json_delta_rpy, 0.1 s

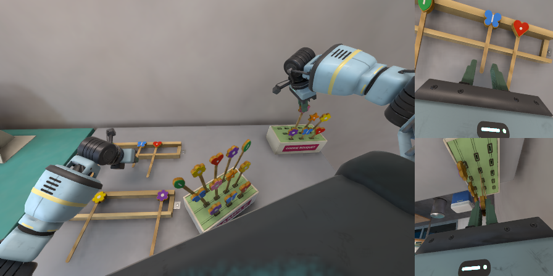R 464 -610 228, -13 -46 -88, 95 -30 2, 9. L 589 128 64, 49 -17 -86, -33 -94 0, 32. Base. Head -21 43. Camera 97 -30 575, 68 -26 -69, -36 -93 0

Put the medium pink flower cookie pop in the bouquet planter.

{"right": {"position": {"x": 0.4, "y": -0.3, "z": -1.5}, "grip": 0.08}, "left": {"position": {"x": 1.9, "y": -0.7, "z": -3.6}}}
